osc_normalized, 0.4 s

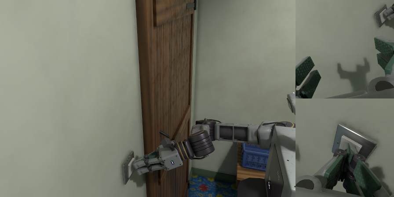R 555 114 1249, 86 38 -35, 40 -91 0, 0. L 389 429 1363, 91 -32 -26, -39 -87 -30, 112. Camera 279 716 1789, 33 -86 -39, -94 -34 -4

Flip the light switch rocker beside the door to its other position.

[0.065, 0.016, -0.015, 0.000, 0.000, 0.000, 1.00, -0.008, -0.003, 0.003, 0.000, 0.000, 0.000, -1.00]
